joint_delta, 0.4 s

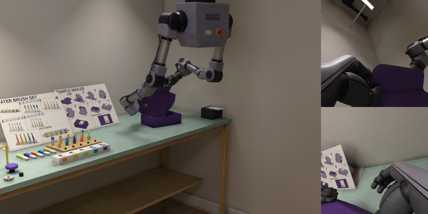R joints 0 -7 106 41 -80 19, 436 -53 240, -26 80 -55, 96 13 -26, 66, tips 14 2 124, 24 83 125, 5 84 125, -14 84 122, -36 83 109. L joints 2 12 61 137 -80 -113, 415 104 209, 40 -89 -20, -27 10 -96, 0, tips 22 -51 120, 22 -63 128, 5 -53 124, -11 -50 121, -29 -50 110. Torso joints 751. Base. Camera -1883 1851 693, 76 -62 -19, -63 -78 0

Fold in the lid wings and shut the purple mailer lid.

R453482576500475520494t501507501i500501500m500501500r500501500l500502500 L501499496498501495500t496494497i498520494m500502499r500500500l500500500 B500500500
